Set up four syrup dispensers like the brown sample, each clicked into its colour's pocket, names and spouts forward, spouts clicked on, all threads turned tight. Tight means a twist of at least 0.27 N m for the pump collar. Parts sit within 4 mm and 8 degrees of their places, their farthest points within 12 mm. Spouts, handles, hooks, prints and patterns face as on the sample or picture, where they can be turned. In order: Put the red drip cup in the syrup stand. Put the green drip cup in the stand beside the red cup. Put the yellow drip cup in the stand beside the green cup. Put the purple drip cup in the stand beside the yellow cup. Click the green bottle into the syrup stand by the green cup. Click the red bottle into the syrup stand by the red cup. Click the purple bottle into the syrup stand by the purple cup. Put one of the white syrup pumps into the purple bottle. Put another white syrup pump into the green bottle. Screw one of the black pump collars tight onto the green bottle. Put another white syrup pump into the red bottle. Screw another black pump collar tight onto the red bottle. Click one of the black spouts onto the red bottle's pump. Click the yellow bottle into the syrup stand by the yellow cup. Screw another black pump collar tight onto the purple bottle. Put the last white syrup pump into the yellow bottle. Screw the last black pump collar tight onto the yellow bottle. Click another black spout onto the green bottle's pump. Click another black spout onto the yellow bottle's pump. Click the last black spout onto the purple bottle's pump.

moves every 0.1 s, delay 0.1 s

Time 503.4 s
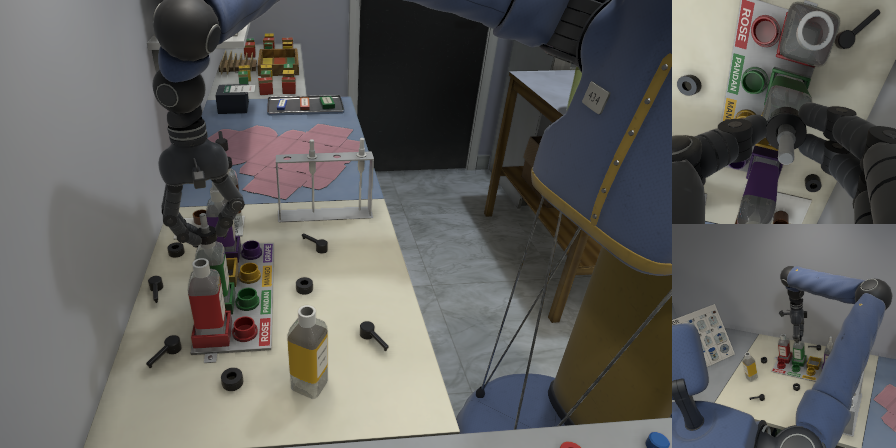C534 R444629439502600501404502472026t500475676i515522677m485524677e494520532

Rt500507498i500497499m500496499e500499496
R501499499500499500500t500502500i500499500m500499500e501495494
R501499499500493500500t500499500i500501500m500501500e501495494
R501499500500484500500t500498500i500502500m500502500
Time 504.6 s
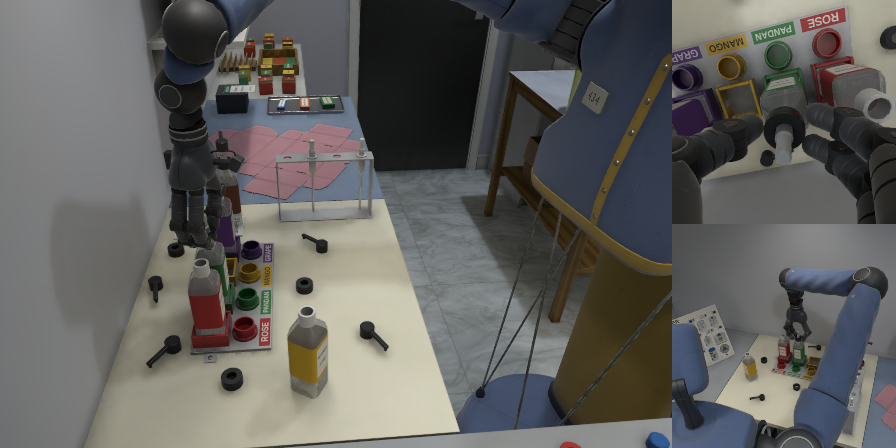C534 R443629439500600502498502400036t500470677i515528678m485528678e499506526

R501498500500447501500
R501498500500447500500e507485490
R500499499500446500500
R500498499500446500500e507485489
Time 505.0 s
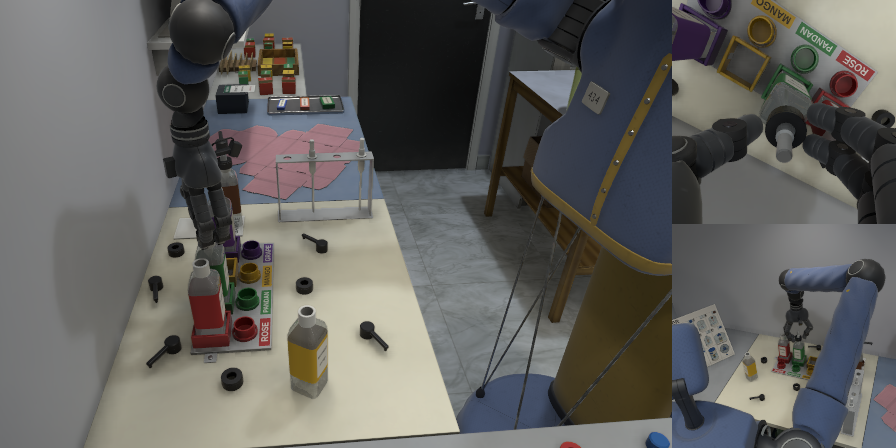C534 R443629439499600501569502427037t500470677i515529678m485528678e502498523

R500498499500445501500
R501497499500445501500e508483488
R502498498500445500500
R501498498500446500500e509485485
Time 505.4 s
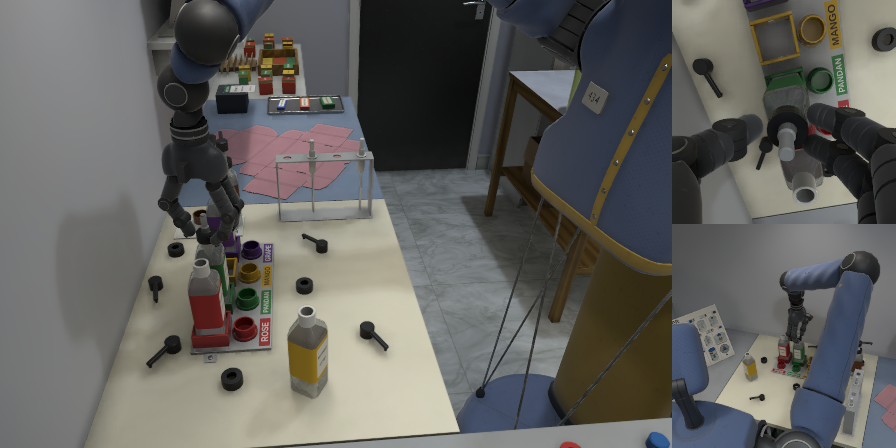C534 R443629439498600500600502498037t500470677i515529678m485529678e506490518

R501499499500446500500
R501498499500447500500
R501498499499449500500
R502498498499450500500e502497494
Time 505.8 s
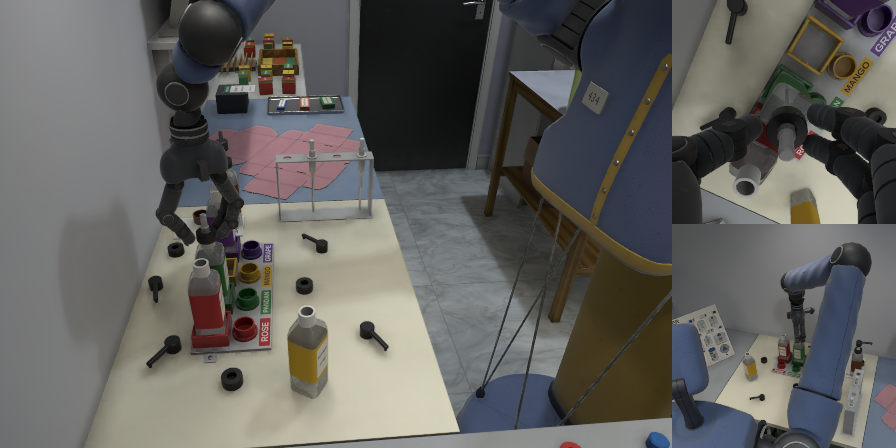C534 R443629439499600499572501569037t500470677i515529678m485529678e510484512

R502498499500451501500e499503499
R502499499500450501500e497506500
R502499499500451500500e497505499
R502498499500450500500e497504498
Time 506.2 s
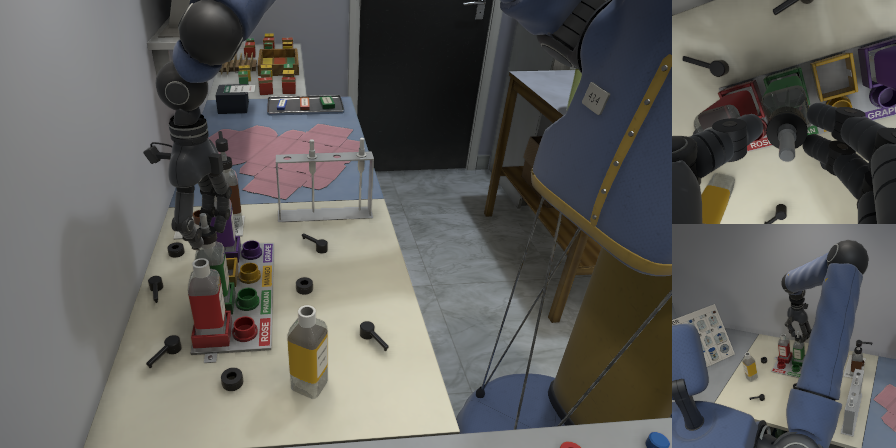C534 R443629438500600498508502600037t500470677i515529678m485529678e510484512

R502498499500451500500e497505497
R502499499500450500500e497505497
R502499499500456500500e495508500
R502499499500465500500e493511505
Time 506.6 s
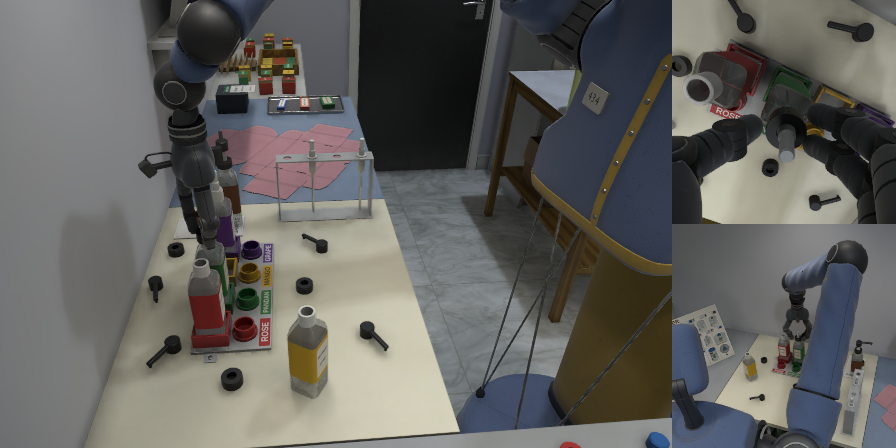C534 R443629438502600498441502581037t500470677i515529678m485529678e510484511

R502498500500479500500e493511506
R501498500500491500500
hold
hold
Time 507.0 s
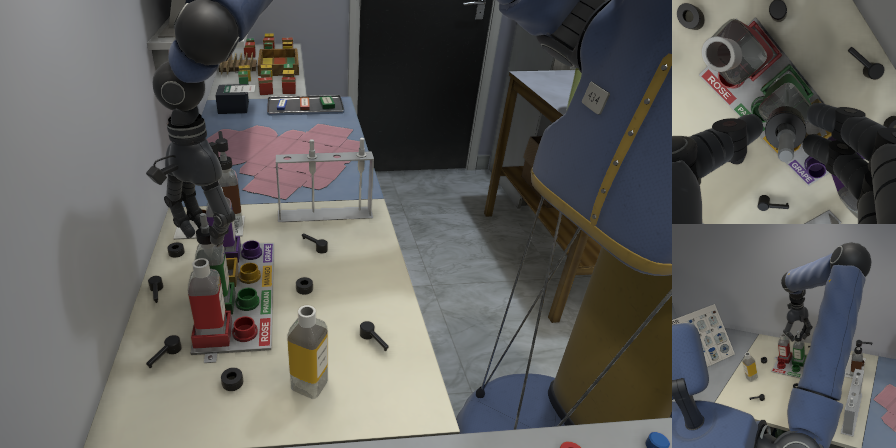C534 R443629439502600499422503562037t500470677i515529678m485529678e509486513

hold
hold
hold
R502498501
hold
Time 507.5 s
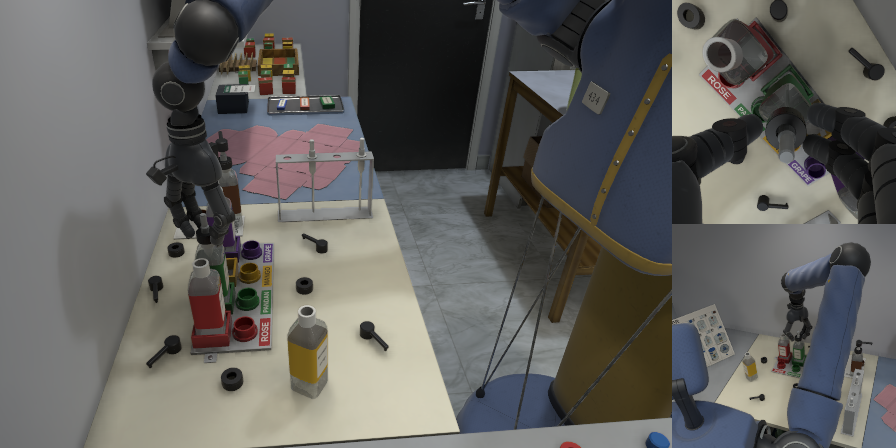C534 R443629438502600499422502563037t500470677i515529678m485529678e509486513

hold
hold
Rt500505500i500496500m500496500e496507501
R501498499500501501500t500508500i500493500m500494500e494510504
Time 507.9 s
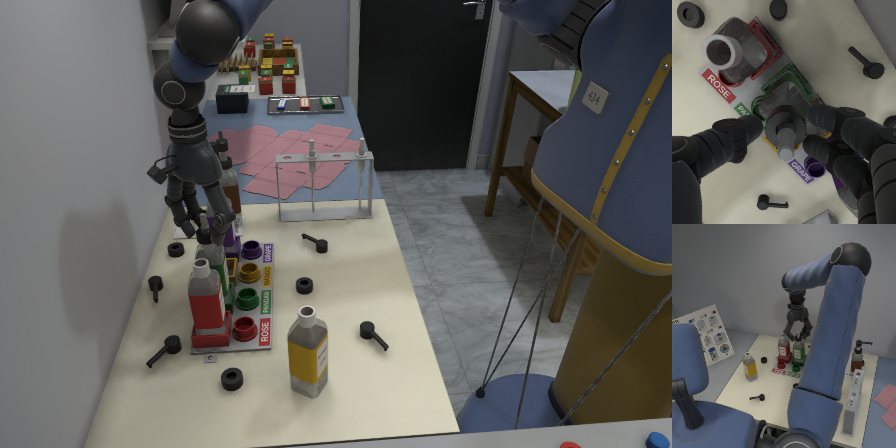C534 R444629439502600499422502563035t500471677i515528678m485528678e508486514

R501499500500507501500t500503499i500498500m500498500
R502499499500516500500t500506498i500496499m500496499
R501499500500532500500t500509497i500495498m500494498
R500499499500546500500
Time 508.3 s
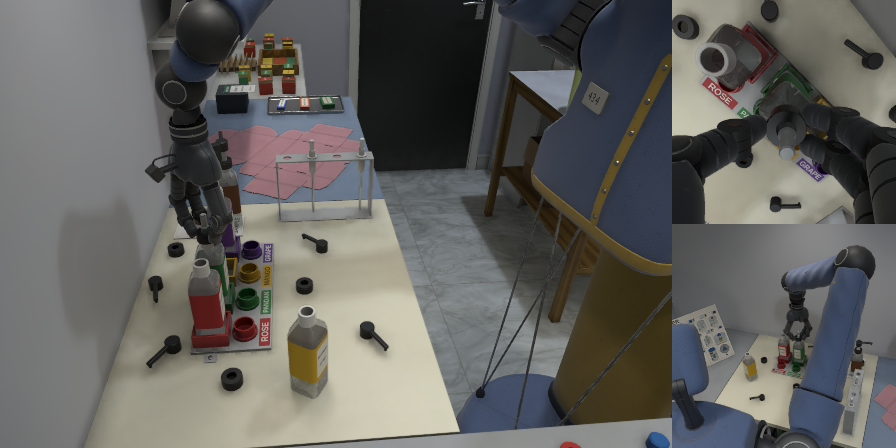C534 R444629439501600498440502580027t500475676i515524677m485524677e506490518

R500499499500553500500i500495499m500494499
R500499500500555500500i500494499m500494499
R501499500500554500500e490521510
R501499500500554500500t500509497m500493498
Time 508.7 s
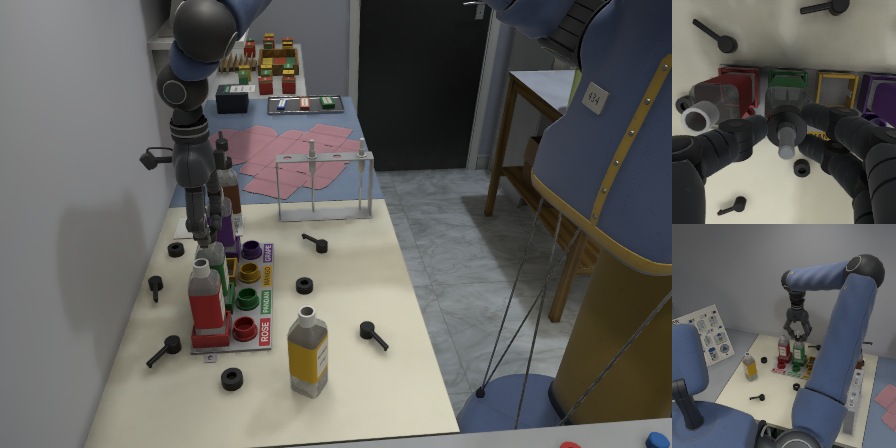C534 R443629439500600498513502599026t500475676i515523677m485524678e502498525

R501499500500553499500m500494498
R501500500500552499500
R501500500501551500500e492518503
R502500500501552500500
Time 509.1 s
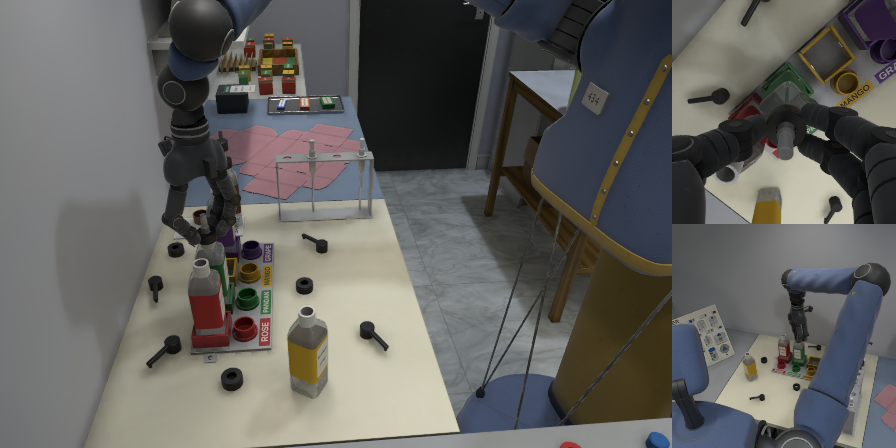C534 R443629439499600498578502563026t500475676i515523677m485523677e499505529

R502500500501552500500
R502500500500553500500e493519502
R502500500500552500500
R502500500500552500500
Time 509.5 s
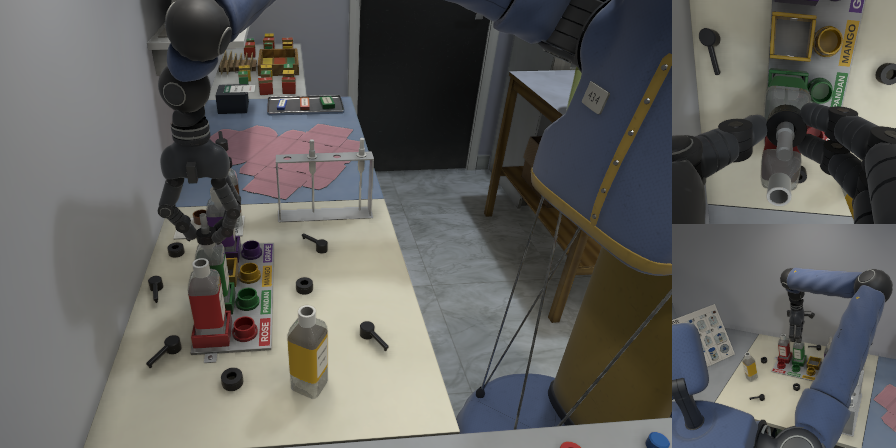C534 R443629439498600500600502492026t500475676i515523677m485523677e497512531

R502500500500552500500e494518499
R503500500500552499500
R503500500500552499500
R503500500501552500500e495516498
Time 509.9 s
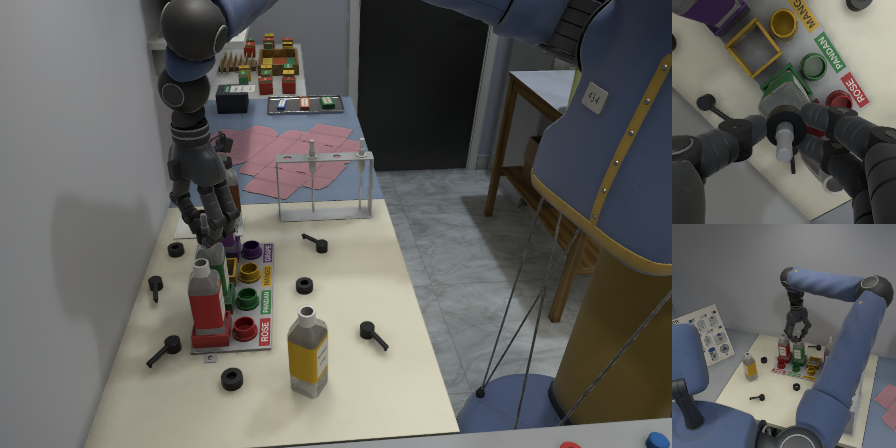C534 R443629439499600501567501426026t500475676i515523677m485524677e495519533

R503500499501552500500
R503500498500553500500e496514498
R503500499500552500500
R503500499500552500500
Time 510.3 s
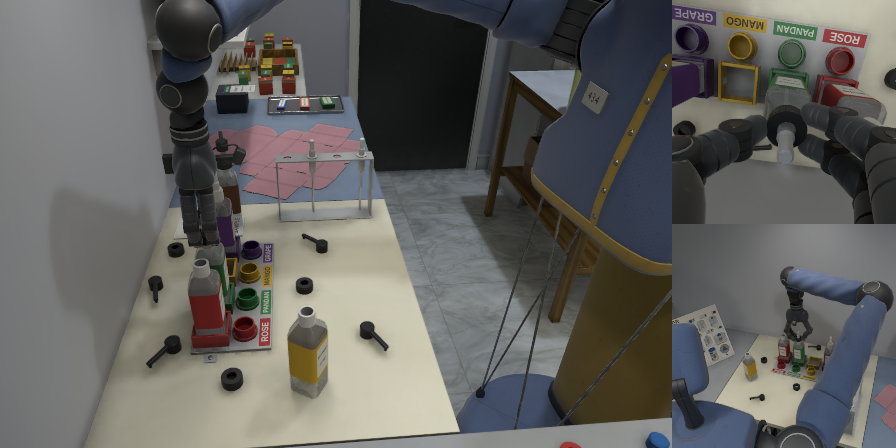C534 R443629440500600502498502400026t500475676i515523678m485524677e493524533

R503500498500551499500
R503500498500550500500e497512498
R503500498500548500500e499503497
R502499498500546500500
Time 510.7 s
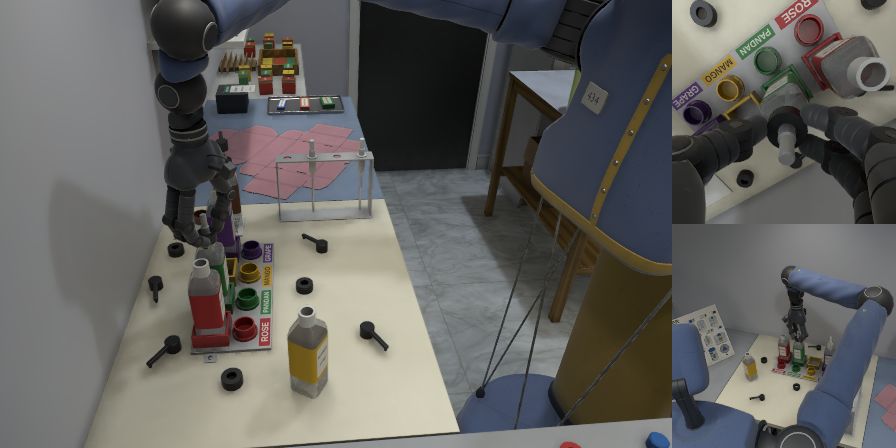C534 R444629439501600501432502427026t500475676i515522677m485525678e492528533

R500499499500540500500e500499498
R500500500500526500500t500507498i500498499e501493496
R501499499500514500500t500508498i500497499m500491498
R501499499500509500500t500509497e501495497
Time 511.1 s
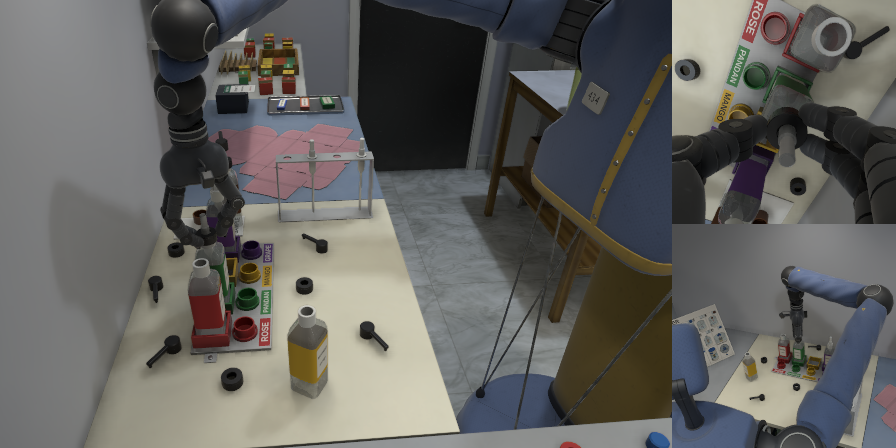C534 R444629439502600501408502460026t500475676i515522677m485525678e493526533

R501499500500508500500e501494496
R501498500500508500500e501494496
R501498499500499500500e499503498
hold
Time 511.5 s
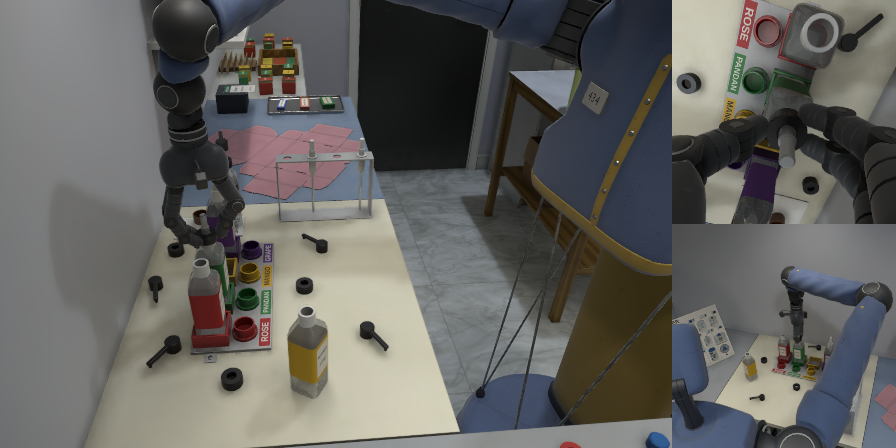C534 R444629439502600500406502467025t500476676i515522677m485525678e493524533

hold
hold
hold
R501498500500510500500t500512496i500495498m500489496e502492497
R501498501501520500500t500521492i500488496m500481494e504484494
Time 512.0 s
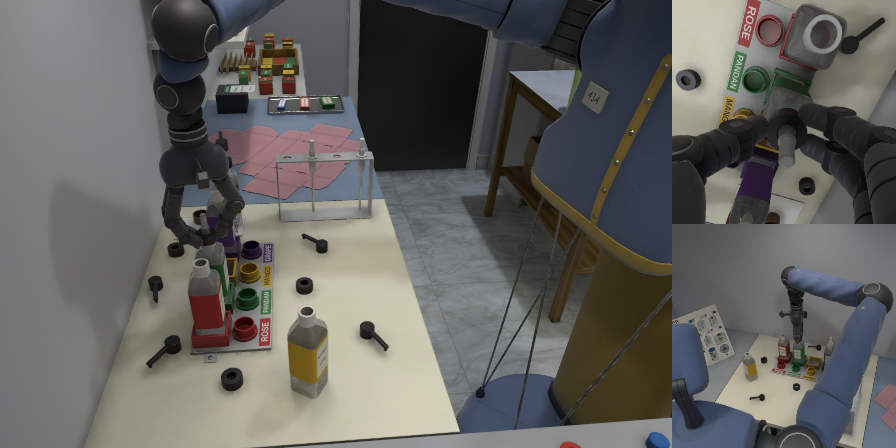C534 R444629439502600500406502466025t500476676i515522677m485525678e493523533

R500497501501525501500t500529486i500481493m500475490e505480492
R500497501501524501500t500529486m500474490e505482493
R500497502500516500500e503489495
hold
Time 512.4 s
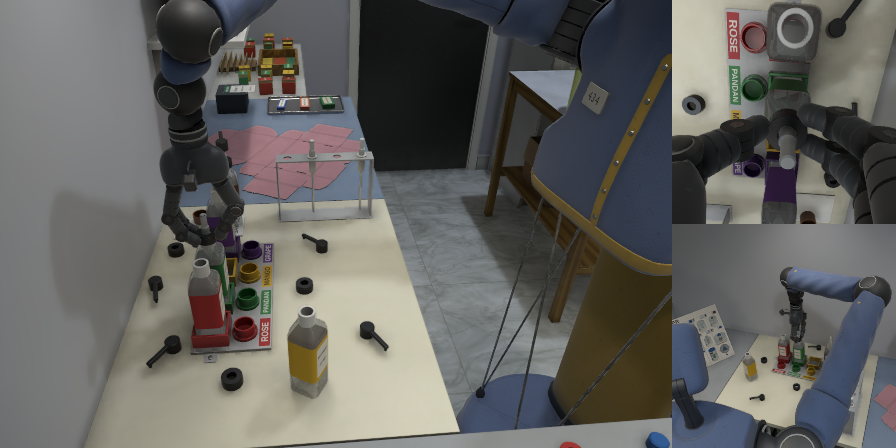C534 R444630438502600500400502498023t500477676i515520677m485525678e495516530

hold
hold
R501498500500500500500
hold
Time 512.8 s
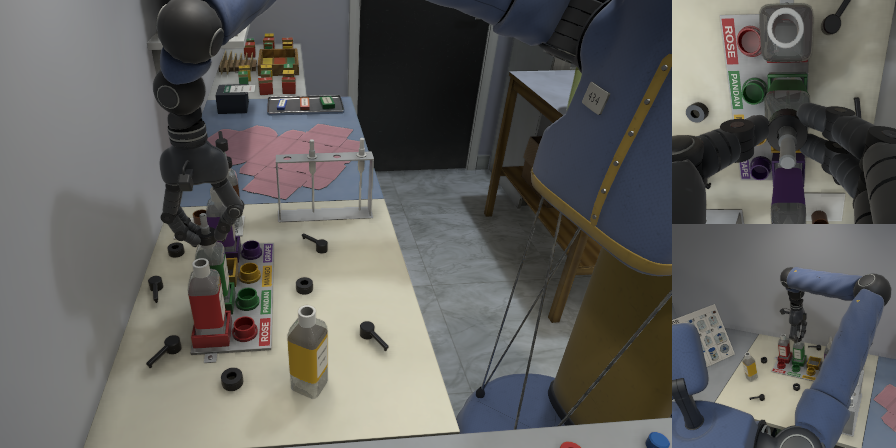C534 R444630438502600500400502499023t500477676i515520677m485525678e496515530

R501498500
hold
R501498499500500500500
hold
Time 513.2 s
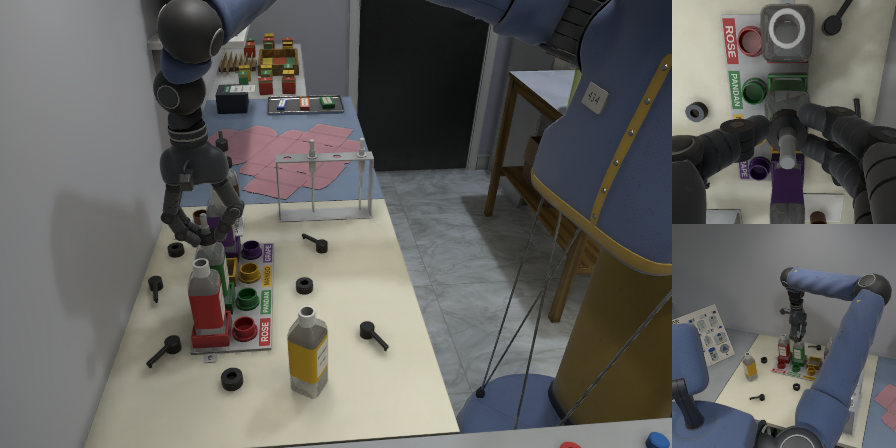C534 R444630438502600500400502498023t500477676i515520677m485525678e496515530

hold
hold
R501498501501503500500t500521492i500488496m500481494
R500497502501504500500t500506498i500496499m500494499
R500496502t500499500i500501500m500501500
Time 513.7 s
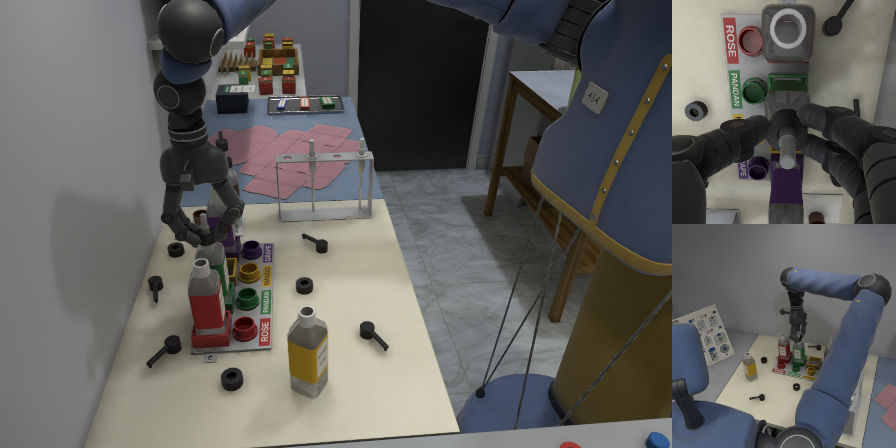C534 R444630438502600500400502498024t500476676i515521677m485525678e496515530

R500494502t500498500i500502500m500502500
R501488501t500498500i500503500m500504500
R501479500t500497500i500504500m500505500
R502468499500500501500t500494500i500507500
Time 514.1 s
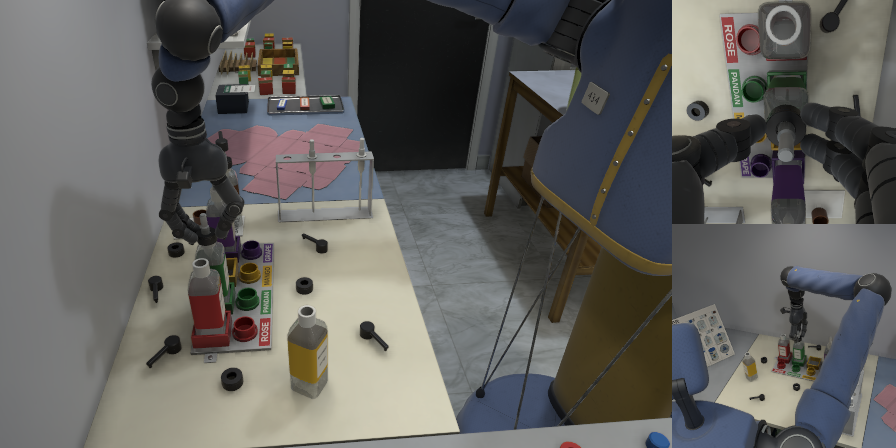C534 R443627439502600500400502501031t500473676i515524677m485528678e496513531

R503460501500498501500t500495500e510472497
R510457509500493500500e516461504
R517457517500489500500m500501500e518463516
R525463528499484500500t500499500e517472532
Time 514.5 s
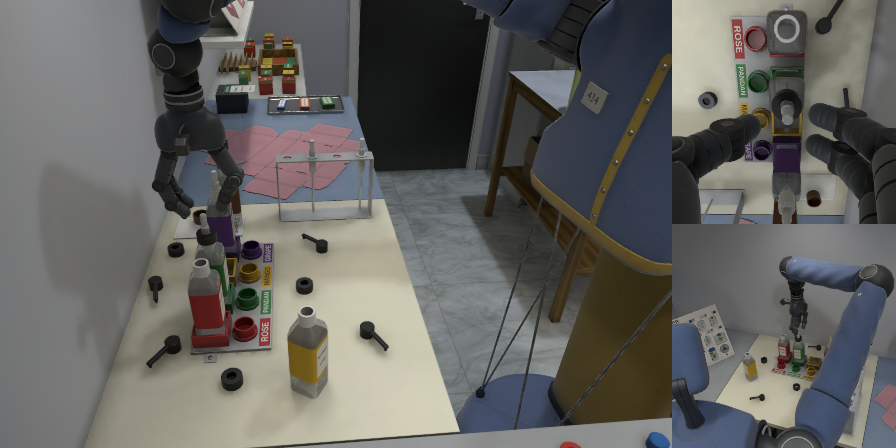C534 R446611442501600500400501494041t500468676i515531677m485531678e503499535

R533470539499480500500i500501501e518478545
R539479546499477500500e519484553
R543486548500475499500e520490556
R544492548500474499500e521494555
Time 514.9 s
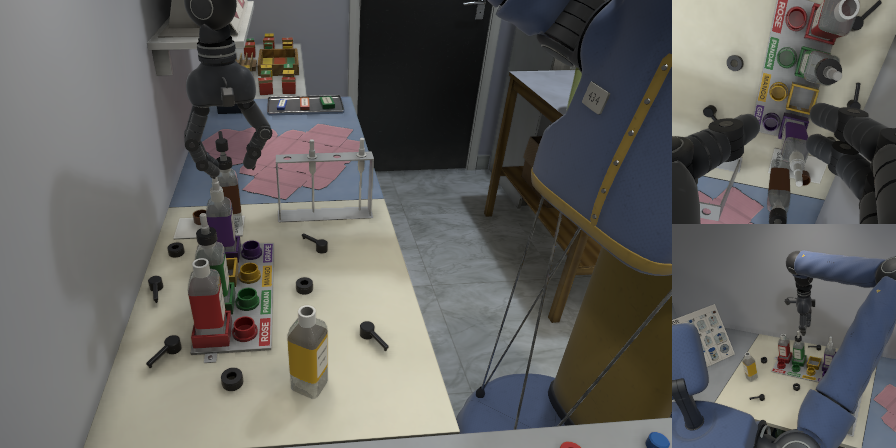C534 R459600458500600499406500465043t500467676i515532678m485532678e512491557

R544495549500472499500e524496557
R544497550500471500500e526499557
R544498550500470500500e527502556
R544498550500470500500e529505556
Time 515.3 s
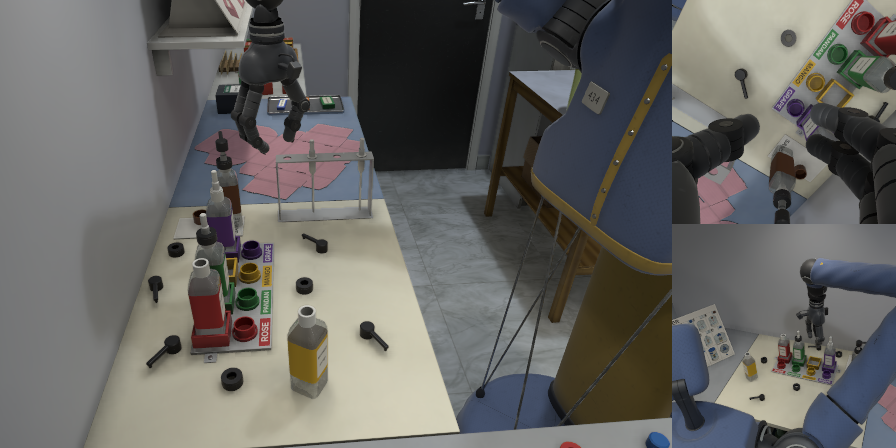C534 R478598479499600498428498431043t500467676i515532678m485532678e524489581

R544498550500471499500e531508555
R544498550500471499500e533512556
R544499549500472500500e535516556
R544501549500474500500e536521554
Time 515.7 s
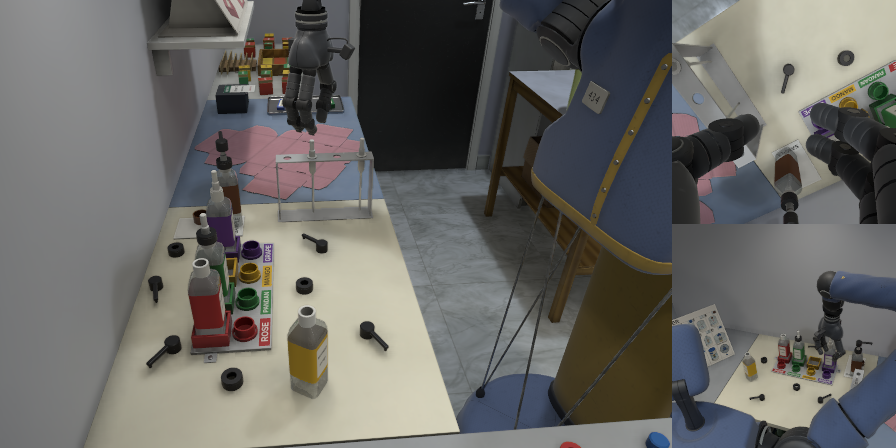C534 R495598500499600497462497407043t500467676i515532678m485532678e538493605

R544503550500475500500e539527554
R542509548500477500500e537534551
R539519544501479500500e532540546
R531526534501483500500e524538536
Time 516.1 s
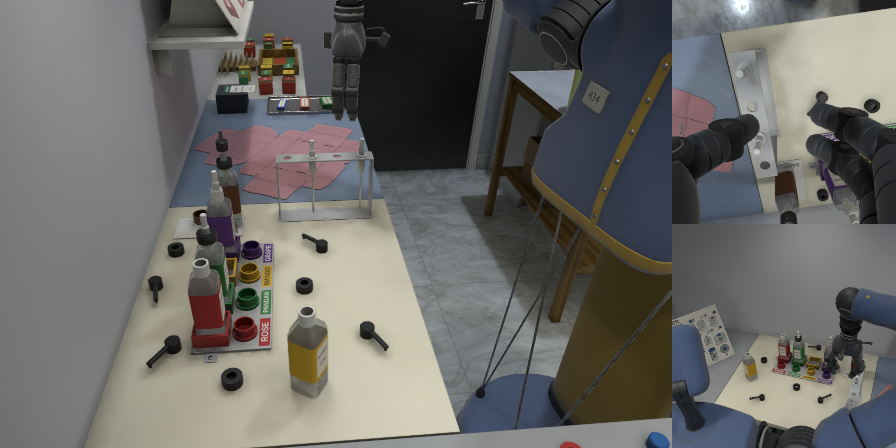C534 R513601521499600496496496400043t500467676i515532678m485532678e554506626

R519528521501489499500
R509520508501495499500
R504509501
R502501499501499500500
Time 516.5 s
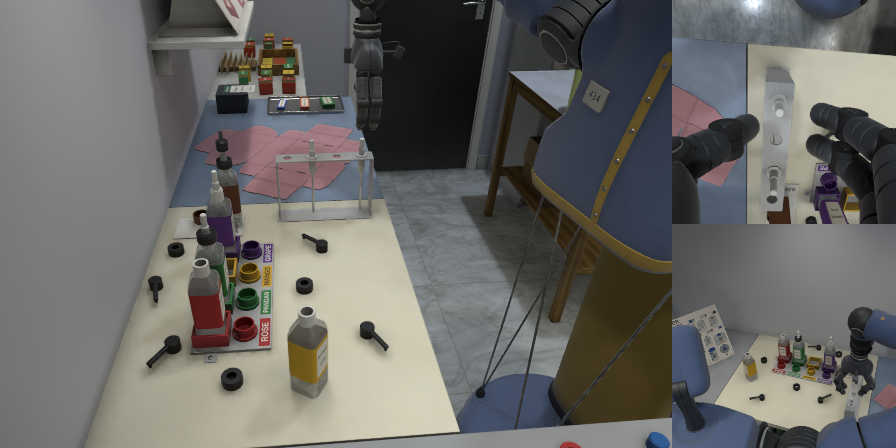C534 R520611529500600496510496401043t500467676i515532678m485532678e557514632

hold
hold
R498509503t500508500i500491500m500491500
R495520505501501501500t500512500i500487500m500488500
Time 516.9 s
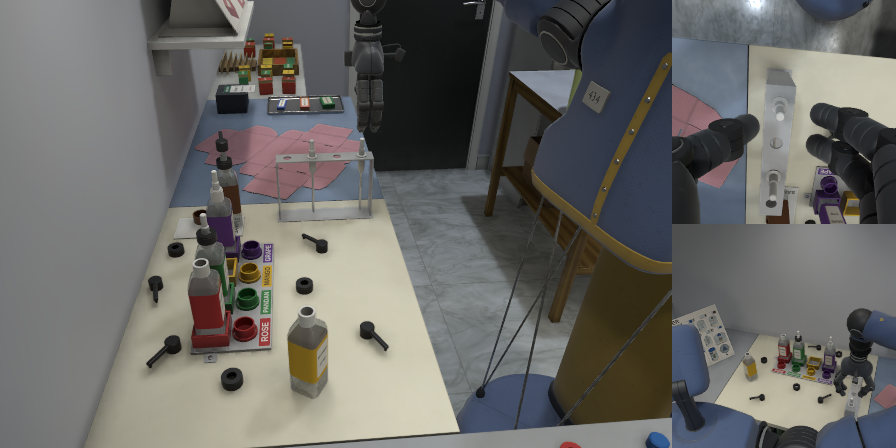C534 R520611529500600497511497401042t500467676i515532678m485531678e557515632

R497529504t500508500i500493500m500493500
R500530500t500508498i500493498m500494498e496513503
R502528499t500503500i500497500m500497500e497512503
R502522499t500506498i500494498m500494498e497512502
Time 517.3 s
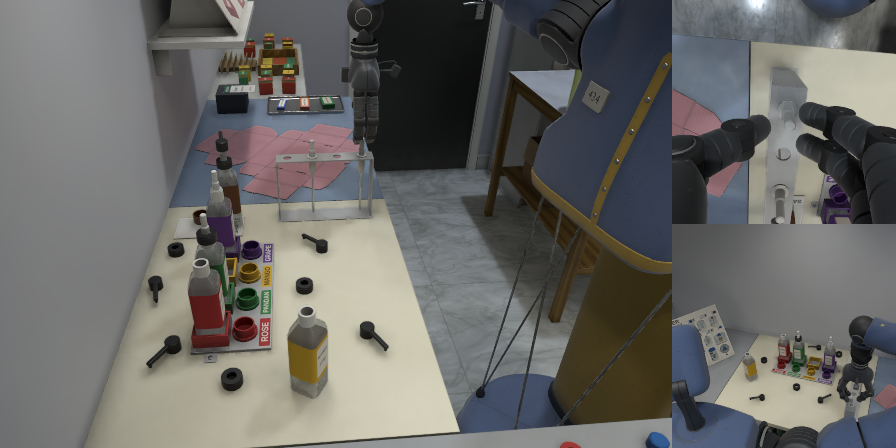C534 R518624530500600497510497401019t500479676i515520678m485521677e554519631

R502513500t500514495i500488496m500488496e500510503
Rt500501500i500498500m500499500
Rt500494503i500504502m500504502
Rt500491504i500507503m500507503
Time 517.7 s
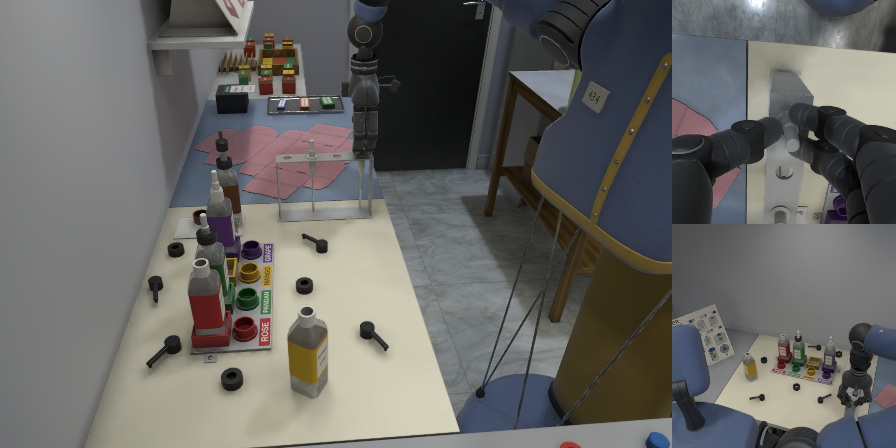C534 R518629530500600497510498401007t500485674i515514676m485515676e553520631

Rt500500501i500498501m500499501
R501498498t500504500m500496500
R501498497t500505500i500494500m500495500
Rt500505500i500495500m500496500
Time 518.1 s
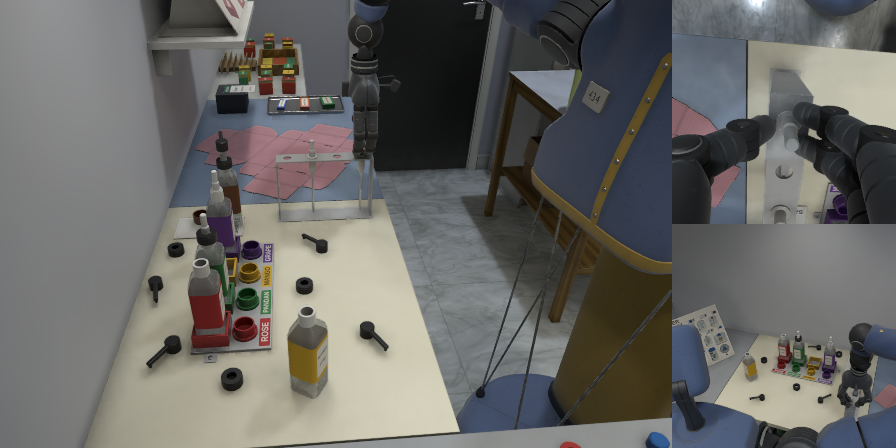C534 R518629530499600497510497401010t500483676i515515678m485516678e553520631

Rt500505500i500495500m500496500
Rt500505500i500494500m500495500
Rt500501500i500498500m500499500
Rt500502498i500498498m500498499
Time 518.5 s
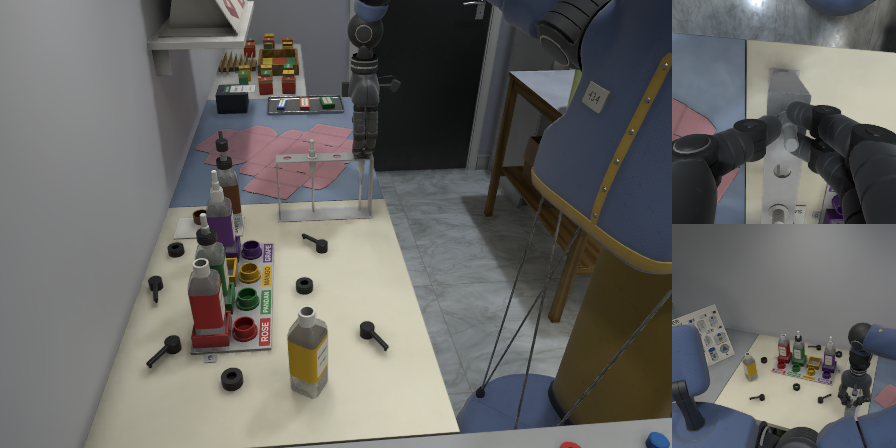C534 R518629530499600497510497401002t500487677i515510679m485512679e553520631

R501497499
R501490499t500504499i500496499m500497499
R501481499
R501469499
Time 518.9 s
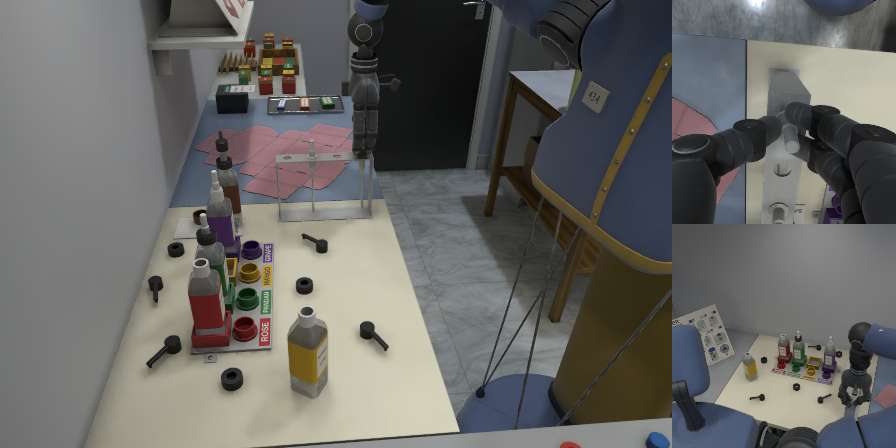C534 R518626530499600497510497401001t500487676i515509678m485512678e554519631

R501459499e511489503
R501450499e513484502
R501443498e514479501
R500442497e516472498
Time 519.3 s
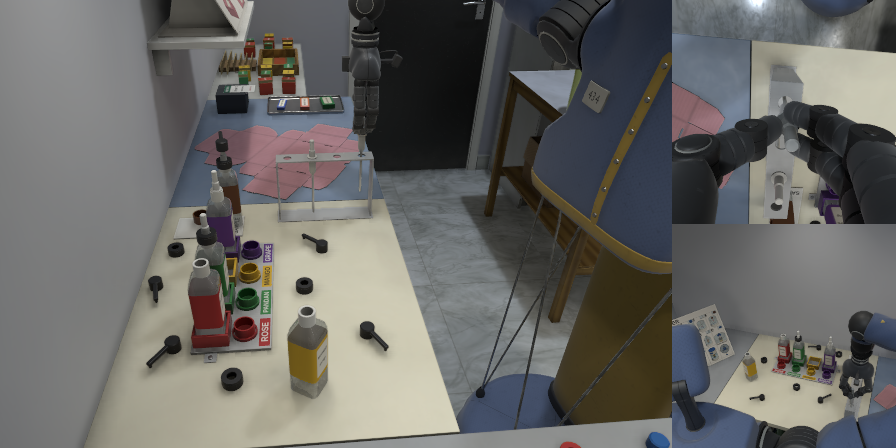C534 R518609530499600497510497401001t500488677i515509679m485512678e559512632

R500444498e518465495
R497449493500498499500e515462490
R488452479500493500500e502458478
R478457465501488500500e488455465
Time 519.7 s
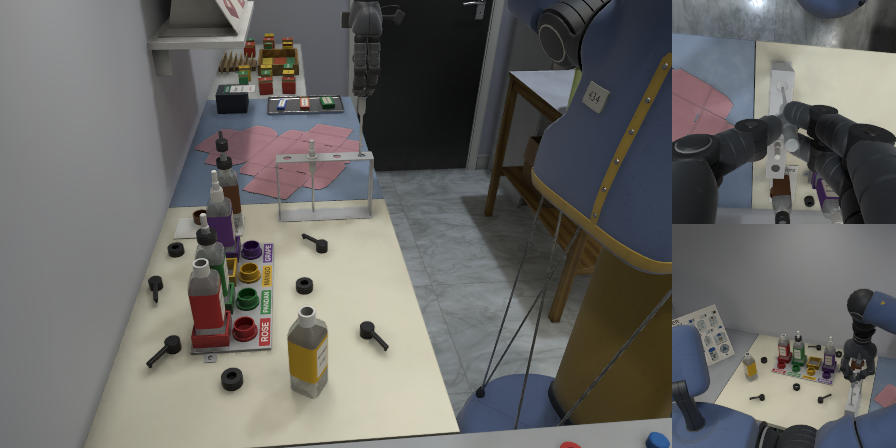C534 R517587528499600497512497401000t500488677i515509678m485512678e564494626

R471464455501483500500e479457456
R468471450500478500500e476463453
R467476449500475501500e475469452
R466481448500473501500e474473449
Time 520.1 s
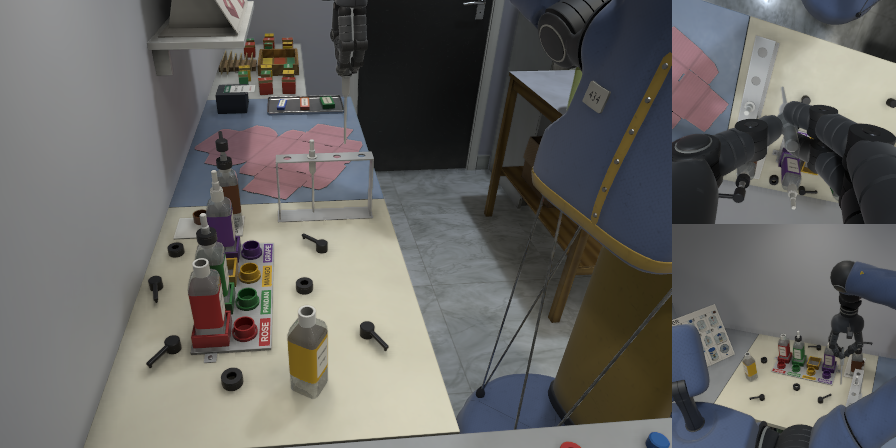C534 R504573509501600498539498408000t500488677i515509678m485512678e553476604

R465487447499471501500e473478448
R465492446499470501500e473482446
R465496446499469502500e473486446
R465498446499468502500e474489444
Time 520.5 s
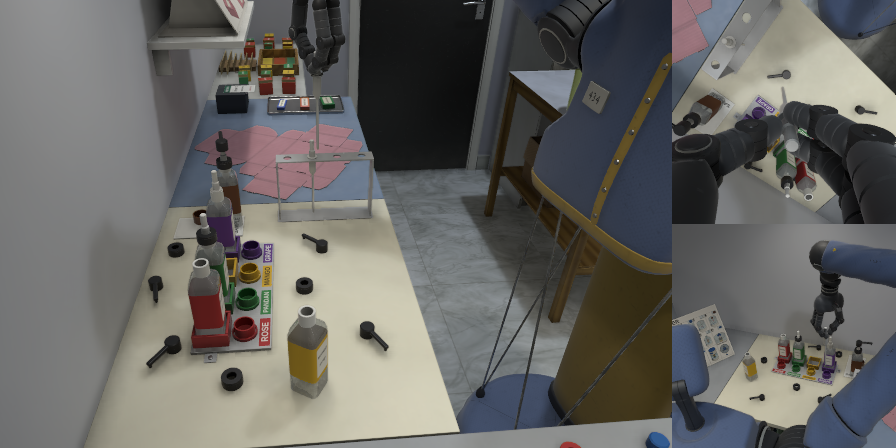C534 R489568487502600499573498432000t500488677i515509678m485512678e542466580

R464499445499468502500e475491442
R465500446499469501500e478494441
R464499445499468501500
R464499445499468501500
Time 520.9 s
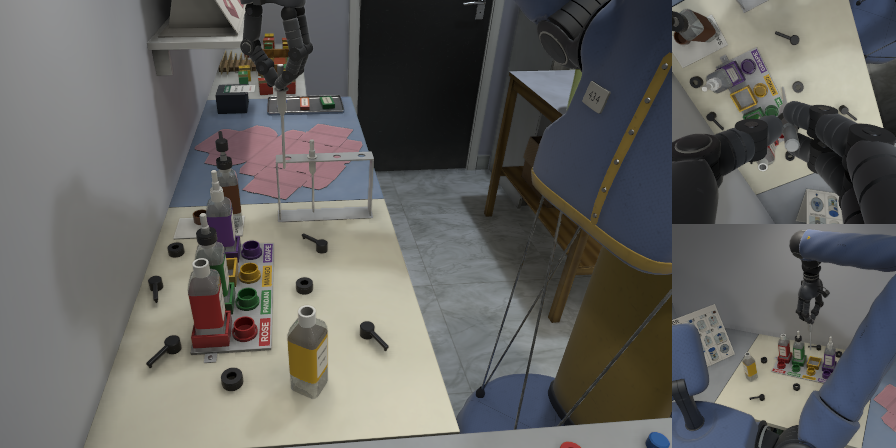C534 R473568464503600499596497471000t500488677i515509678m485512678e532462553

R464501446499470502500
R465505448499471502500e479511439
R465509448500473501500e478518439
R465514448500474501500
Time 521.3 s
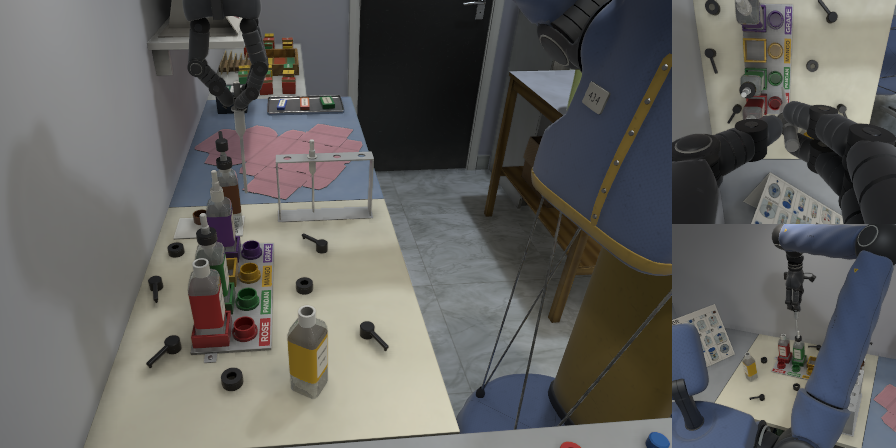C534 R458569441503600500599497515000t500488677i515509678m485512678e524465525

R466518449499477501500
R471520456499481501500e480530449
R480522470499487501500e481530466
R489520485500493502500e487521482
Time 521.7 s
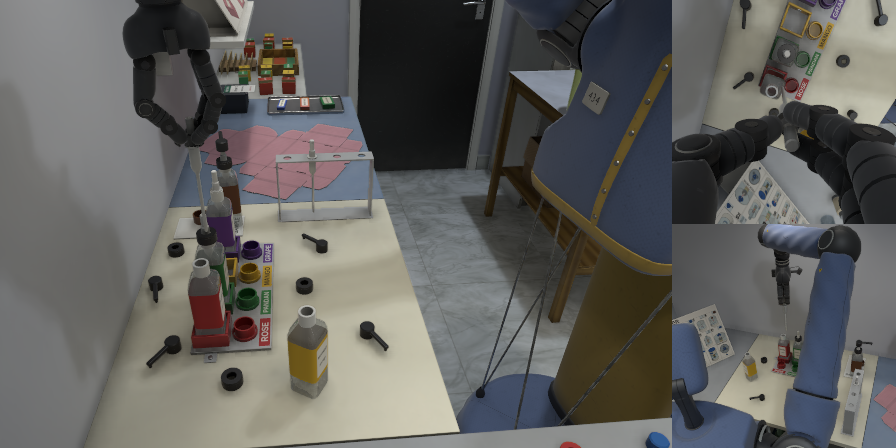C534 R444578421504600501590496544000t500488677i515509678m485512678e518474502

R496510495
hold
hold
hold
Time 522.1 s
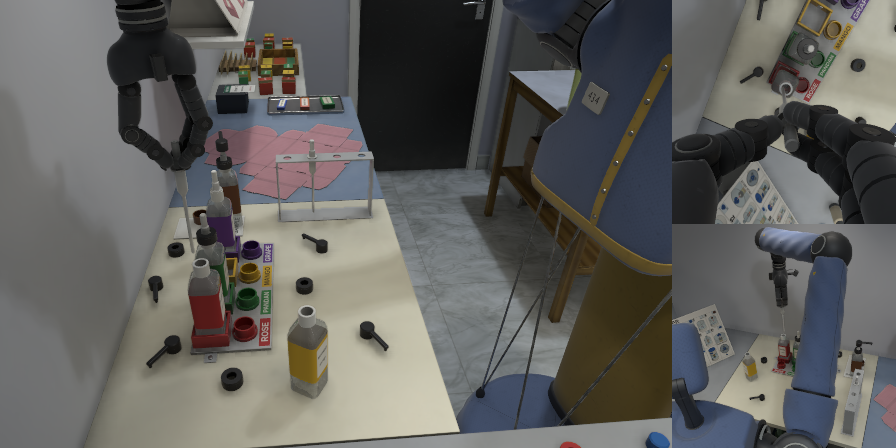C534 R442582419503600501588497548000t500488677i515509678m485512678e516476501

R504511497
R507523495501500499500
R506536496
R503542497
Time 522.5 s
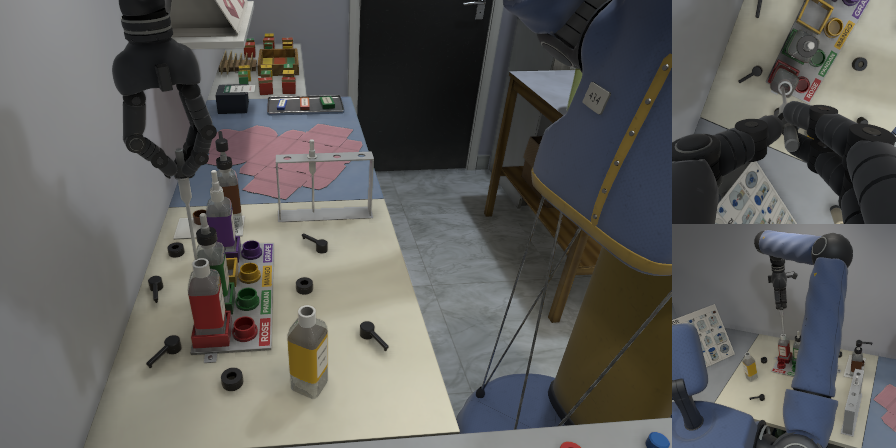C534 R444588418503600501588496548000t500488677i515509678m485512678e513481501

R502546499e479532502
R502544500500501500500e478536504
R502538501e481533502
R502531500500500500500
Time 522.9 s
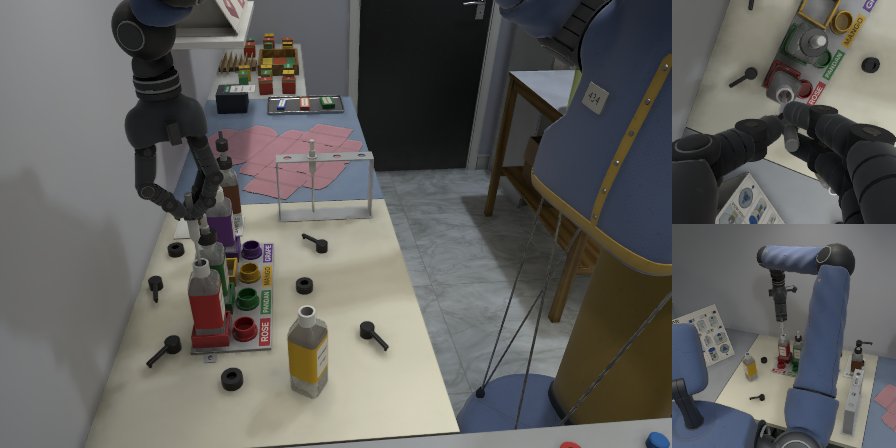C534 R444607418504600502588496547000t500488677i515509678m485512678e506493503

R502524499
R502521499
R502521500
R501520500
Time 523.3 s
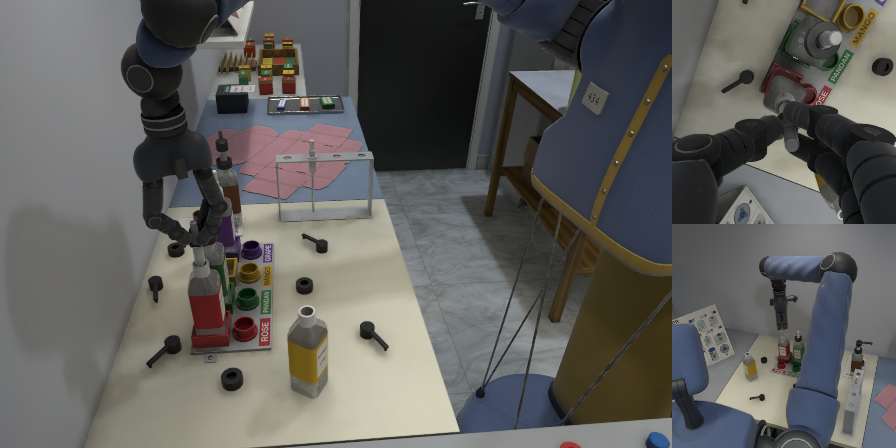C534 R444618418504600502588496547000t500488677i515509678m485512678e503499503

R501518499
R501515499
R502509499
hold
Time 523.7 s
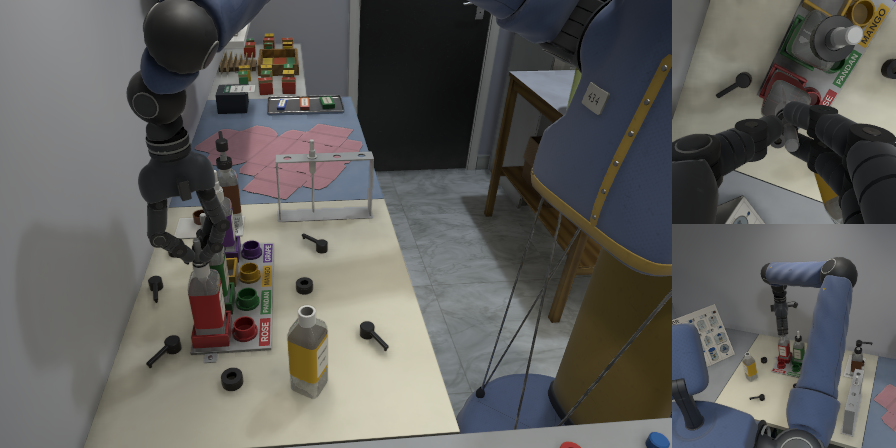C534 R444626418504600502588496547000t500488677i515508678m485512678e501503503

hold
hold
Ri500499499
R501499500t500498500i500505500m500503500
R501496500t500487500i500515500m500512500
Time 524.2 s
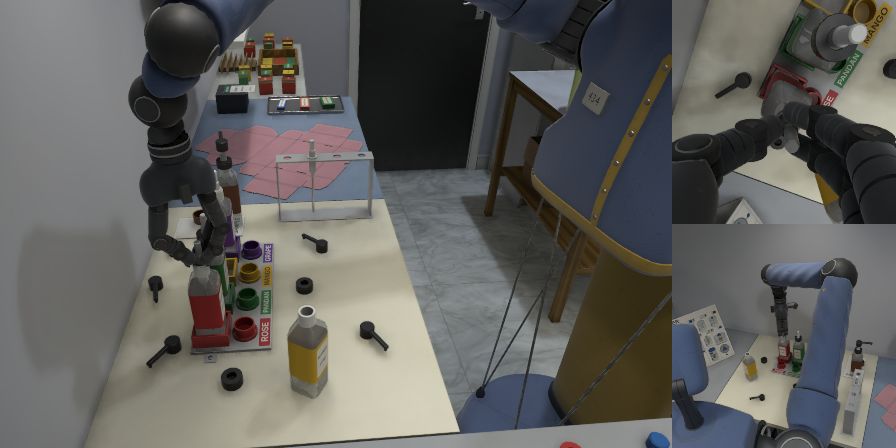C534 R444626418504600502588496547000t500488677i515508678m485512678e501503503

R502492500t500480500i500518500m500518500
R502485499t500483500i500520500m500517500
R502478498i500512500m500510500
R503466495500497500500m500504500
